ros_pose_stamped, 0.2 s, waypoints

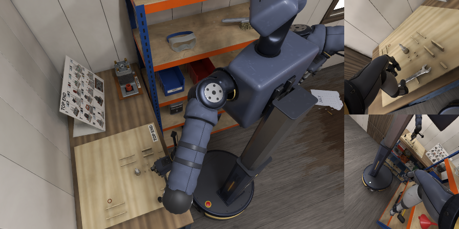R 18 -466 243, 0 0 -100, 13 99 0, 96, tips 15 -12 123, 21 106 124, 4 106 125, -13 107 122, -28 104 102. L 122 406 63, 0 2 -100, -31 -95 -2, 17, tips 17 -24 107, 17 -70 108, 6 -43 74, -10 -40 66, -21 -39 59. Base. Camera -236 559 1135, 47 -30 -83, -58 -81 -4
right_pose: {position: {x: 0.0178, y: -0.4664, z: 0.2425}, orientation: {x: -0.066, y: -0.998, z: -0.002, w: 0.001}}
right_gripper: {position: 0.0960}
right_thumb: {thumb_x: 0.0150, thumb_y: -0.0120, thumb_z: 0.1231}
right_index: {index_x: 0.0211, index_y: 0.1057, index_z: 0.1242}
right_middle: {middle_x: 0.0040, middle_y: 0.1062, middle_z: 0.1253}
right_ring: {ring_x: -0.0125, ring_y: 0.1067, ring_z: 0.1216}
right_little: {little_x: -0.0281, little_y: 0.1044, little_z: 0.1022}
left_pose: {position: {x: 0.1223, y: 0.4064, z: 0.0627}, orientation: {x: -0.988, y: 0.155, z: -0.001, w: 0.012}}
left_gripper: {position: 0.0171}
left_thumb: {thumb_x: 0.0166, thumb_y: -0.0244, thumb_z: 0.1066}
left_index: {index_x: 0.0169, index_y: -0.0697, index_z: 0.1076}
left_middle: {middle_x: 0.0062, middle_y: -0.0435, middle_z: 0.0741}
left_ring: {ring_x: -0.0098, ring_y: -0.0401, ring_z: 0.0664}
left_little: {little_x: -0.0215, little_y: -0.0392, little_z: 0.0594}
base: {forward: 0.0000, left: 0.0000, turn_left: 0.000}

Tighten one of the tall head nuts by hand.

right_pose: {position: {x: 0.0176, y: -0.4664, z: 0.2424}, orientation: {x: -0.064, y: -0.998, z: -0.002, w: 0.001}}
right_thumb: {thumb_x: 0.0149, thumb_y: -0.0119, thumb_z: 0.1231}
right_index: {index_x: 0.0211, index_y: 0.1056, index_z: 0.1243}
right_middle: {middle_x: 0.0039, middle_y: 0.1062, middle_z: 0.1253}
left_pose: {position: {x: 0.1232, y: 0.4057, z: 0.0193}, orientation: {x: -0.987, y: 0.160, z: 0.000, w: 0.012}}
left_gripper: {position: 0.0175}
left_thumb: {thumb_x: 0.0167, thumb_y: -0.0242, thumb_z: 0.1067}
left_index: {index_x: 0.0162, index_y: -0.0699, index_z: 0.1077}
left_middle: {middle_x: 0.0059, middle_y: -0.0436, middle_z: 0.0747}
left_ring: {ring_x: -0.0099, ring_y: -0.0400, ring_z: 0.0669}
left_little: {little_x: -0.0209, little_y: -0.0394, little_z: 0.0594}
base: {forward: 0.0000, left: 0.0000, turn_left: 0.001}
